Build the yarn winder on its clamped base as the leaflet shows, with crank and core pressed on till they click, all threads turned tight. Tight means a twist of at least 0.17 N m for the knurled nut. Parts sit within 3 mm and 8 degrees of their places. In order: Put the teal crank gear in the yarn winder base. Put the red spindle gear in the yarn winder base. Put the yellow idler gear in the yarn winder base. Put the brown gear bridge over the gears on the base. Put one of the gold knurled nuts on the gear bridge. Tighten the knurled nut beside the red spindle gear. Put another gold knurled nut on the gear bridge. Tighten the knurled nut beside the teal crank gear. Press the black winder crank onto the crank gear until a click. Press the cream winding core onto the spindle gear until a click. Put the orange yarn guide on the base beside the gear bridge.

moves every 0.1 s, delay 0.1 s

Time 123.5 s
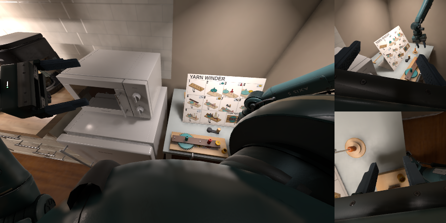C549 R595621311520594472484475405049e613508295 L446539310589506545540538416110e414595243 E472549

R551477494491535485500e489485506
R545473499493536486500e488485507
R538469504496536487500e487486508
R530468510499534489500e486486508
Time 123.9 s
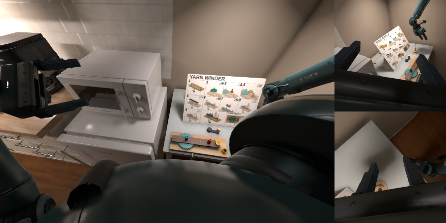C549 R616611310519584450432474431049e608501297 L446539310589506545540538416110e414595243 E472549

R524468515501531492500e485487509
R518469520503528494500e486489509
R513470524505524495500e487490508
R509473525506520496500e488492507
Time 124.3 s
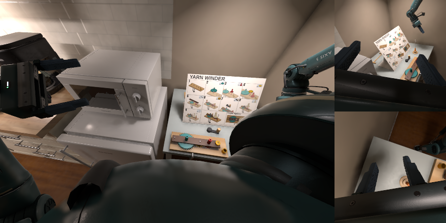C549 R626597318505584446407485468049e602496301 L446539310589506545540538416110e414595243 E472549

R506477524506516497500e489494506
R504482520506512499500e491495505
R502487515505508500500e494496503
R501492509503505499500
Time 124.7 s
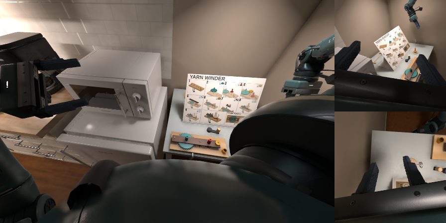C549 R628588328496589454401489488049e597493304 L446539310589506545540538416110e414595243 E472549

hold
hold
hold
B500499501
R500500500 B499496503
